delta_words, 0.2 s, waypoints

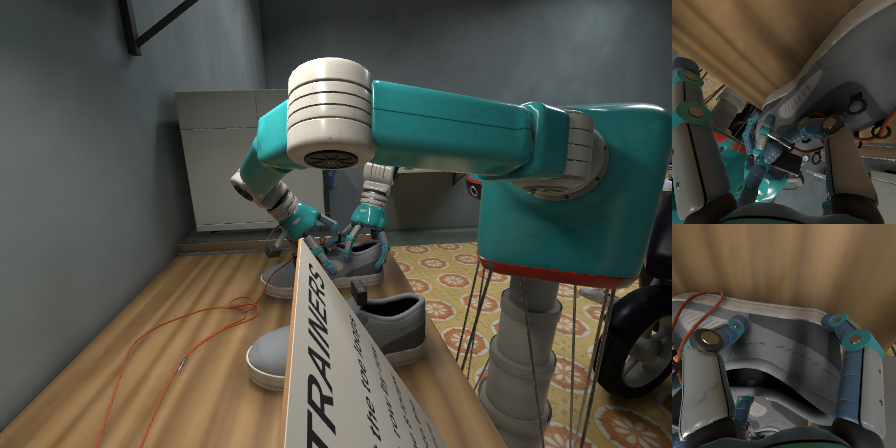R 47 310 698, -26 92 -31, 81 3 -59, 92, tips 0 -57 123, 59 0 123, 0 48 123, -54 0 123. L -27 264 652, 58 77 26, -79 61 -7, 10, tips 0 12 111, 96 0 108, 0 -12 111, -94 0 111. Base. Camera 364, -1 30 95, 100 3 0

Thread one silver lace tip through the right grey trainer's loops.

R down 1 tipaway 0 close 15t500536495i454487491m497466491r548488486 L right 1 down 1 away 4 tipaway 0 close 9t500496500i500500500m500504500r497500498 B500500500
